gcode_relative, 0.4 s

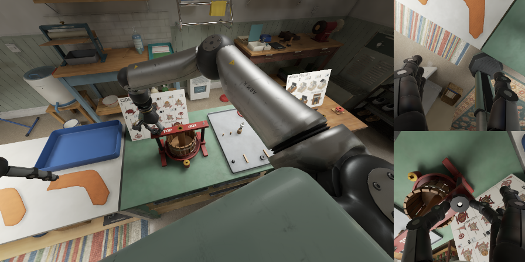R 611 9 1047, 0 0 -100, 71 71 0, 35, tips 0 -26 144, 23 78 145, 0 26 146, -23 79 145. L 406 386 1218, -6 20 -98, 24 -95 -21, 126, tips 0 76 145, 23 -74 147, 0 -74 147, -23 -74 147. Base. Head -24 52. Camera 140 -15 1593, 55 -26 -79, -41 -91 1

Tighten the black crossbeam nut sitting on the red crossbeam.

T1 G91 G1 X-0.2 Y1.6 Z0.0 A0.2 B-0.2 C50.1 S43.6
T1 M100 (thumb) 0.0 -1.0 0.0
T1 M100 (index) 0.0 17.9 -11.1
T1 M100 (middle) 0.0 1.8 0.1
T1 M100 (ring) 0.0 18.2 -12.1
T2 G91 G1 X0.0 Y0.2 Z-0.1
